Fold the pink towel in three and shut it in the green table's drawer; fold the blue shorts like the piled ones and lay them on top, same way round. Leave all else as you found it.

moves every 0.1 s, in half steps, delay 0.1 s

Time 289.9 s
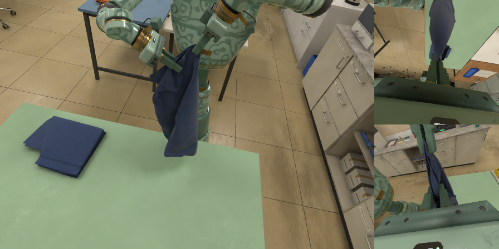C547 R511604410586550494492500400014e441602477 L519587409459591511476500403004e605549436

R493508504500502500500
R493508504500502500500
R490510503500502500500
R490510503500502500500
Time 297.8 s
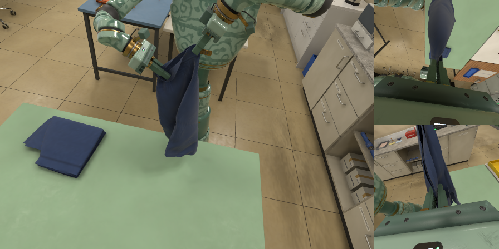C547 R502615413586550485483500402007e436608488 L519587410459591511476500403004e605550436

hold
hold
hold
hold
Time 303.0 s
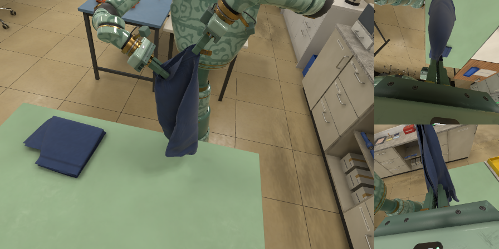C547 R501614413583554485483500402007e435606487 L519587410457590511476500403004e606550436

R486488502503500516500 L501498502500500508500
R486486502503500516500 L501498502500498508500
R487484504503500516500 L501498502502498508500
R487484504503500518500 L501498502502498508500
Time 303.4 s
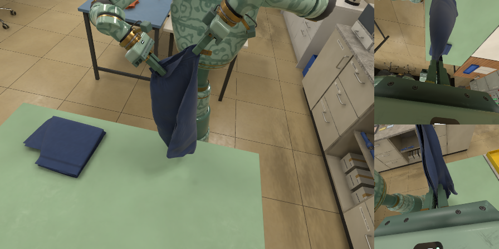C547 R498612413576563486483499402007e433601485 L519587410453587511477500403004e609552435

R485484505504500520500 L501498502503498510500
R487482504502500520500 L500498500503498510500
R486480502502500520500 L502498499503500510500
R486480502504500520500 L501498502501500510500
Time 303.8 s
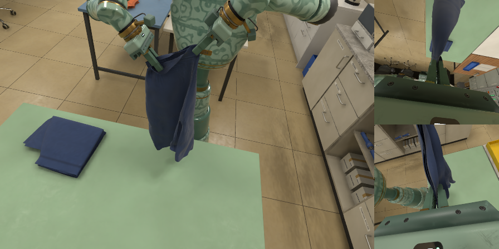C547 R495609414567574488483499402007e432594482 L519587409447584512478500402004e612554435

R487480504504500520500 L501500504501498510500
R488478503504500520500 L501500502503498510500
R490476503504500520500 L502498501503498510500
R490478503502500520500 L502498501503498510500
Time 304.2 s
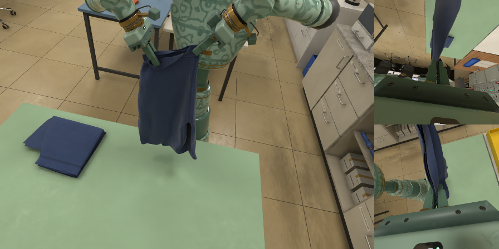C547 R492605414555583490483499402007e432586479 L519587410441580513478500402004e615557435

R490478503502500520500 L501498502500498508500
R490478503504500520500 L501498502500500508500
R492478502504500520500 L501498502503500510500
R494478502503500518500 L501500502503498510500
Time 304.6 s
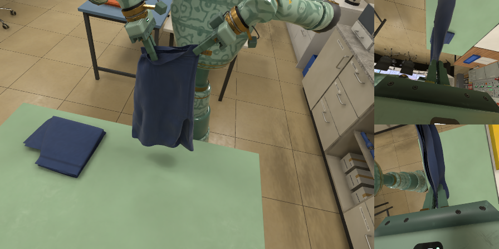C547 R490600415542590492483499401007e433579476 L519587410436576513479499402004e617560435

R495478504503500518500 L501500502502498508500
R495478504503500516500 L501498502502498508500
R497480503503500516500 L501498502502498506500
R496482501502500514500 L501500502500500506500
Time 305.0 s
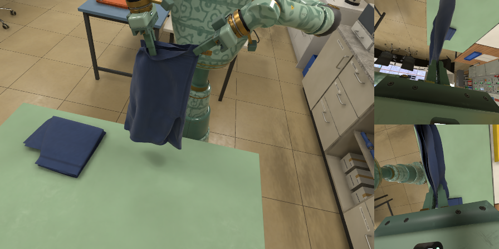C547 R489596415530595494483499401007e435571473 L519587410431571514480500402004e620563435

R496482501502500514500 L500500500500500506500
R496484501501500512500 L500498500502498506500
R499486502501500510500 L501498502502498506500
hold
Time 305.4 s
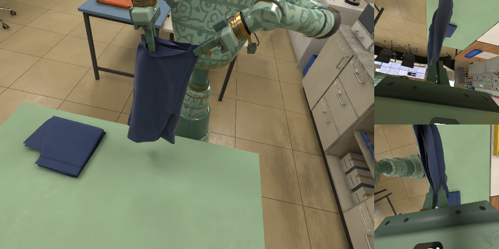C547 R488593415520598495483499401007e437566471 L519587409428568514481500402004e621565435

hold
hold
hold
hold
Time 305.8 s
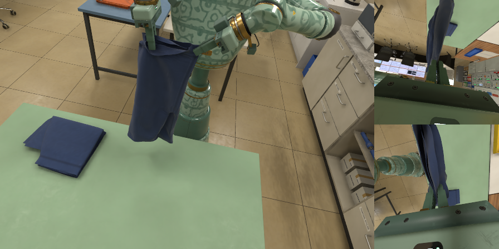C547 R488592415517598496483499401007e438564471 L519587410427567514481500402004e622565435

hold
hold
hold
hold
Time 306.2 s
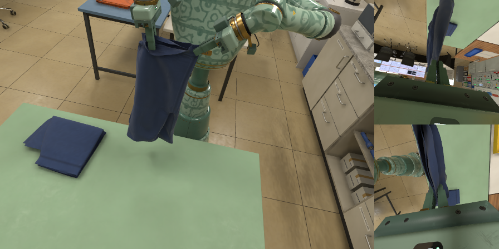C547 R488593415517598496483499401007e438564471 L519587409427567514481500402004e622565435

hold
hold
hold
hold
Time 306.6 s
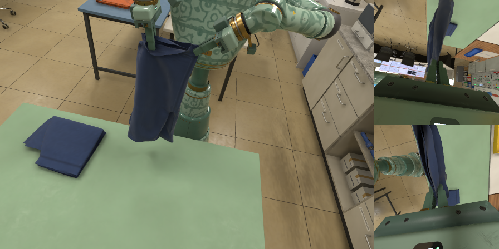C547 R488593415517598496483499401007e438564471 L519587409427567514481500402004e622565435

hold
hold
hold
hold
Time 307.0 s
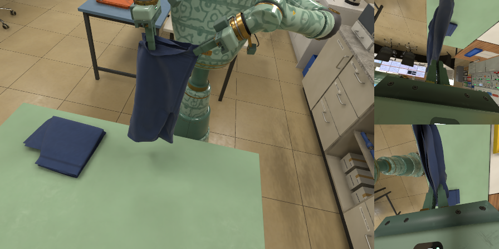C547 R488593415517598496483499401007e438564471 L519587410427567514481500402004e622565435

hold
hold
hold
hold
hold
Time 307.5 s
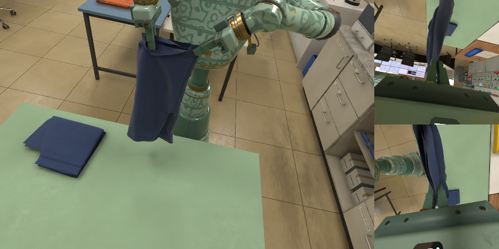C547 R488593415517598496483499401007e438564471 L519587410427567514481500402004e622565435

hold
hold
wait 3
B502500500
B506500500
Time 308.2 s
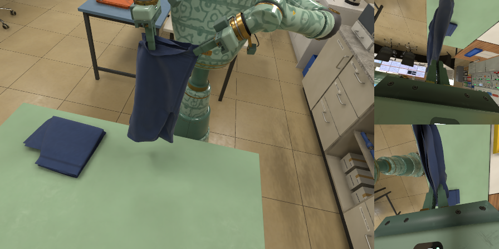C547 R488593415517598496483499401007e438564471 L519587410427567514481500402004e622565435

B510500500
B515500501
B518500501
B521500501
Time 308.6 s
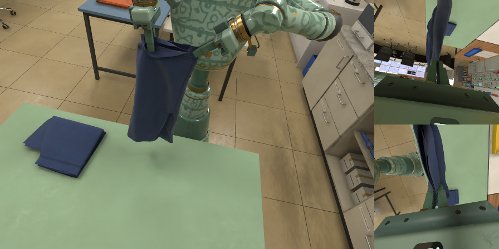C547 R488592411517598495483498401007e437564467 L518587406427567514481500402004e621565431

B522500501
B522500501
B521500500
B518500500
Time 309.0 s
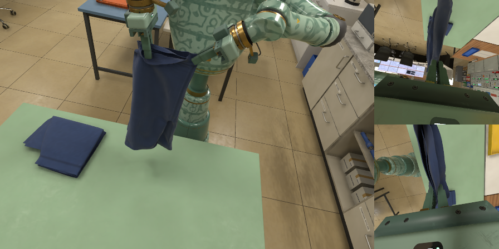C547 R486593402518598496484499401007e436564457 L517587396427567514482500402004e620565422

B515500501
R501496504 B510500501
B505500500
hold
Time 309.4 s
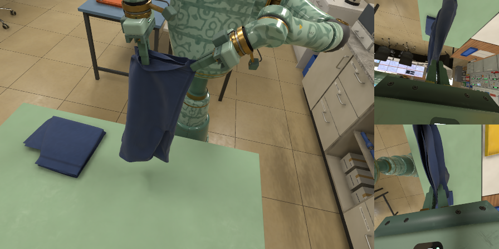C547 R486593394518598496484499401007e435564450 L516587389427567514482500402004e619565416

hold
hold
hold
hold
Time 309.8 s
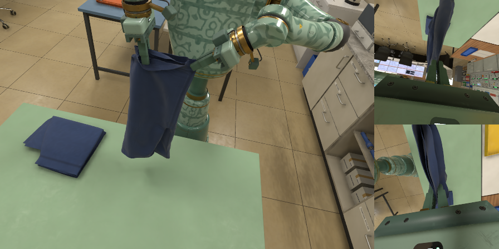C547 R486592395517598496484498401007e435564450 L516587390427567514482500402004e619565415

hold
hold
hold
R501500502
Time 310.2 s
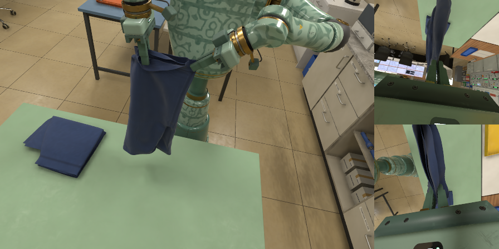C547 R486592395517598496484499401007e435564450 L516587389427567514482500402004e619565415

R500506500 L500506500
R500518500e495502504 L500518500e501520498
R501532502e493510506 L501532502e499538498
R501544502e495526504 L501546502e501550498
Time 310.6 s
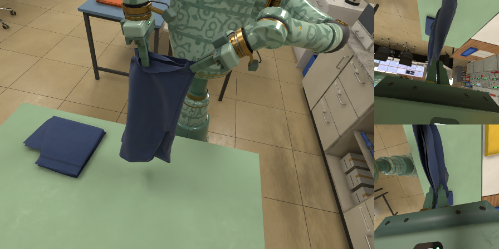C547 R486595395518598496484498401007e434565450 L516589389427567514482500402004e619567415

R500550500e494536502 L500552500e503552497
R500552500e494538502 L502554499e503552497
R501548502e496538501 L502550501e501548496
R501542502e496538499 L501544502e503546497
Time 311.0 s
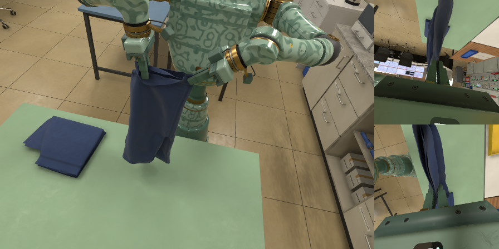C547 R486606394517598496484499401007e433572451 L516600389427567514482500402004e619578415

R499542502e496538499 L501542502e501544496
R499540502e496536499 L501540502e501544496
R501538502e498534499 L501538502e501542496
R501536502e498532499 L501538502e501540496
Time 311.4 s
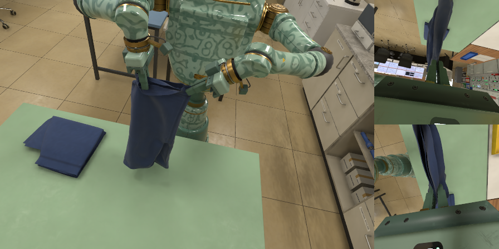C547 R485616395518598496484499401007e432581451 L516610389427567514482500402004e620588414

R501530502e498528499 L501532502e503534495
R501516502e498518499 L501518502e501526496
hold
hold
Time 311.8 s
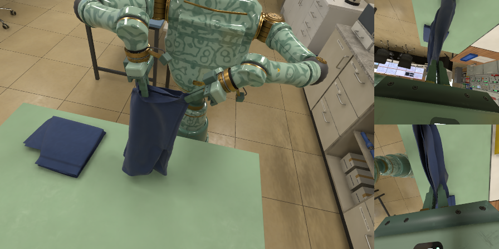C547 R486623395518598496484499401007e432587451 L516617389427567514482500402004e620596413

R501498504
hold
hold
hold
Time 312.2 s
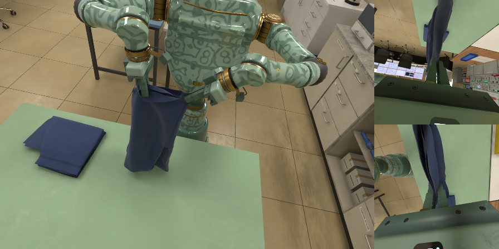C547 R486622395518598496484498401007e432587451 L516617389427567514482500402004e620596413

hold
hold
hold
hold
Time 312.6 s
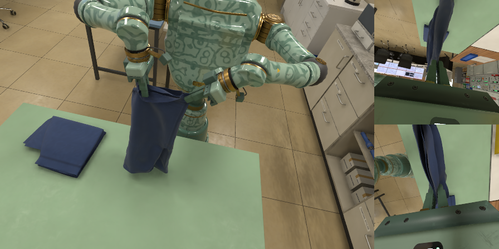C547 R486623395518598496484499401007e432587451 L516617389427567514482500402004e620596413

hold
hold
hold
hold
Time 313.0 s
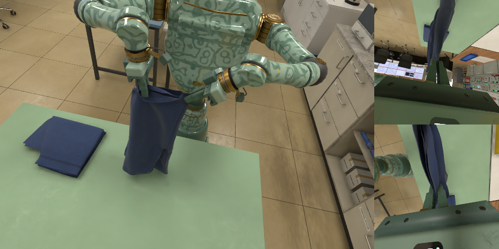C547 R486623395518598496484499401007e432587451 L516617389427567514482500402004e620596413

hold
hold
hold
hold
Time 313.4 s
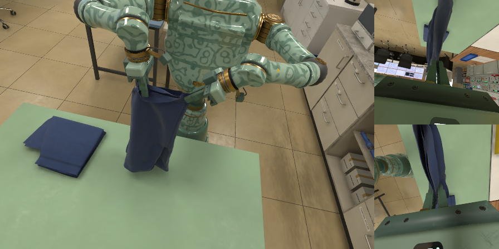C547 R486623395518598496484499401007e432587451 L516617389427567514482500402004e620596413

hold
hold
hold
hold
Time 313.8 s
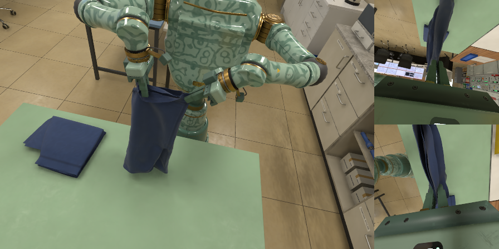C547 R486623395518598496484499401007e432587451 L516617389427567514482500402004e620596413

hold
hold
hold
hold
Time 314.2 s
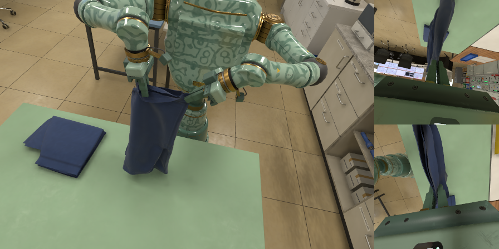C547 R486623395518598496484499401007e432587451 L516617389427567514482500402004e620596413

hold
hold
hold
hold
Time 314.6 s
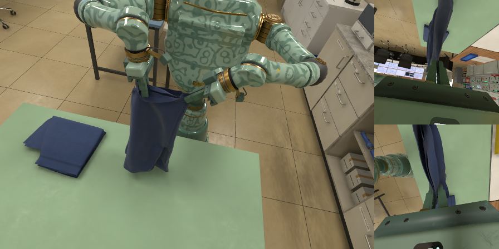C547 R486623395518598496484499401007e432587451 L516617389427567514482500402004e620596413

hold
hold
hold
hold
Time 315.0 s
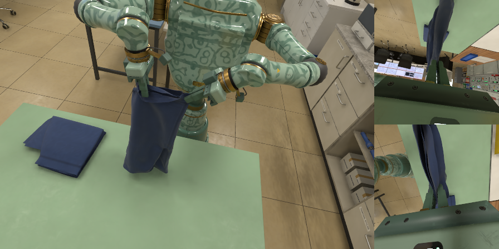C547 R486623395518598496484499401007e432587451 L516617389427567514482500402004e620596413

hold
hold
hold
hold
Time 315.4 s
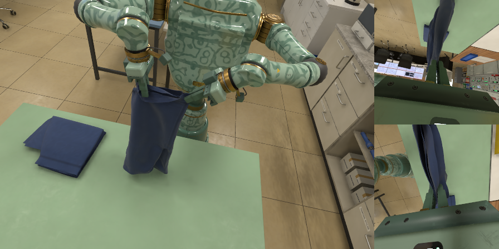C547 R486623395518598496484499401007e432587451 L516617389427567514482500402004e620596413

hold
hold
R495498491496500501500 L498500492496498499500
R490498480492500502500 L495500483491498497500
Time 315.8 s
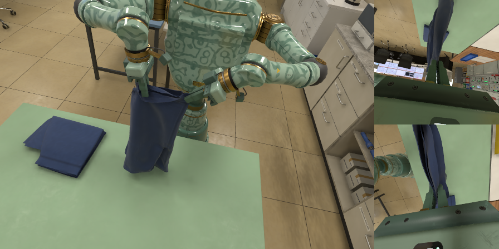C547 R486623395518598496484499401007e432587451 L516617389427567514482500402004e620596413

R488498474492500502500 L491500478490498495500
R489498476492500502500 L491498476491498497500
R487498477492500502500 L491500478489498497500
R489498476490500503500 L493500477488498495500
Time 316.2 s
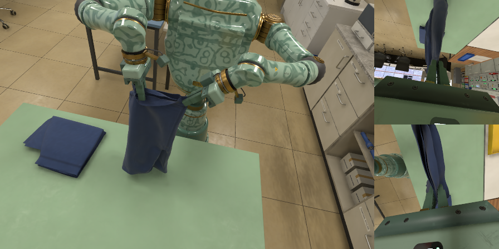C547 R483623390516598491484493402007e432588450 L514617385428569509483494402004e617595412

R489498476490500501500 L492500479490498495500
R487498477492500500500 L491500478490496495500
R487498477492500502500 L493500477489496497500
R489500478490500503500 L494500479489498497500
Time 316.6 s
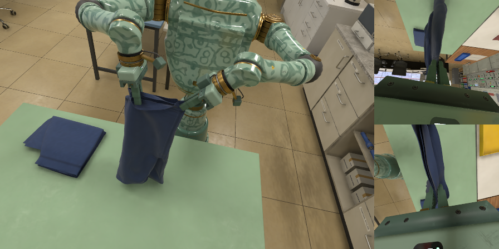C547 R481623384516598484484487402007e433589449 L512618380431572502484487402004e613593412

R497508488 L499510490
R501518502496500501500 L505518503496500499500
R505522509496500501500 L507524510496500499500
R505522509496500501500 L509524510496500499500
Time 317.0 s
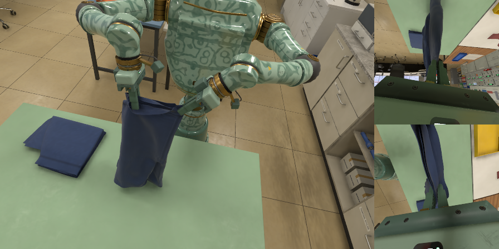C547 R480625381514597480484482403007e433591449 L511620377431573498484482403004e612594412

R505522509496500501500 L507524508
R505522509496500501500 L507524508496500501500
R511516516 L515518514
R519510523 L521510523
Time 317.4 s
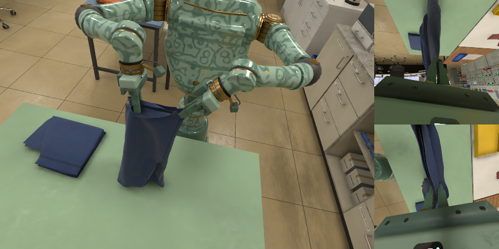C547 R481630383514596477484479403007e431595451 L513625379431572496484480403004e615597412

R522504527 L524506526
R522504527 L525506528
R521506527 L524506526
R521506527 L524506526
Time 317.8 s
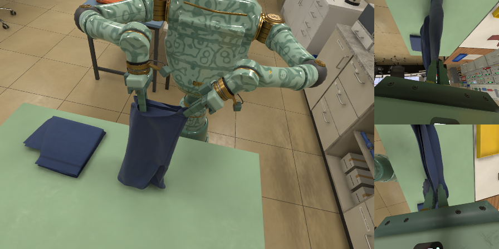C547 R485632388514596477484479403007e430596451 L517628384431572495485479403004e622598413

R522504527 L524506526
R522504527 L524506526
R522504527 L524506526
R521506527 L522506527
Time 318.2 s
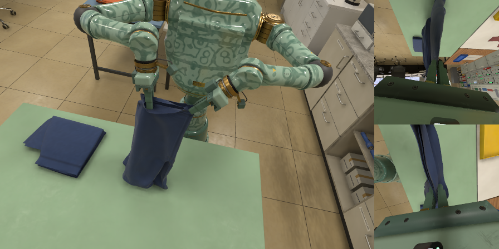C547 R490634393514596477484479403007e429596452 L522629389431572495485479403004e628599415

R522506527 L524506526
R522506527500500500500 L524506526
R522504527 L524506526
R521504527 L524506526e529492512
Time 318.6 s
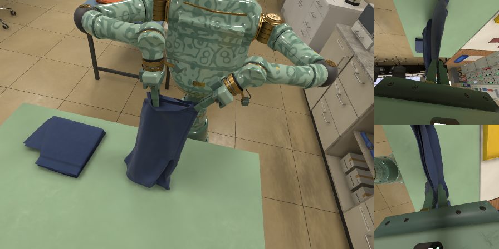C547 R495636398514596477484479403007e429596452 L527631395431572495485479403004e634599417

R522506527 L522506527e524484512
R522506527 L524506524e525476514
R522506527 L524504524e523474514
R520506525 L522504525e523476514
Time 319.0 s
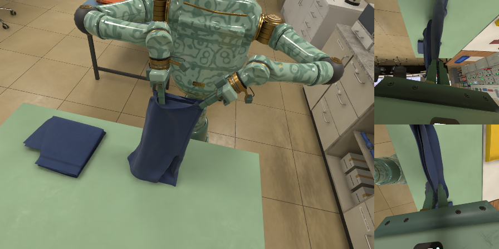C547 R500638404514596477484479403007e430596451 L532633400431572495485479403004e640597420

R513502517 L515502516
hold
hold
hold
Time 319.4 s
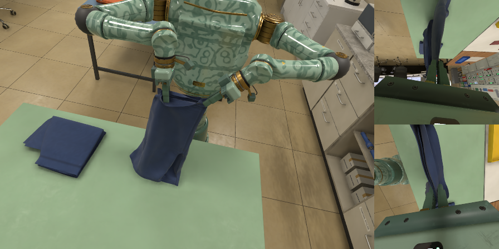C547 R503638407514596477484479403007e431595451 L535633403431572495484479403004e643594422

hold
R499498502 L501498502500498500500
hold
hold
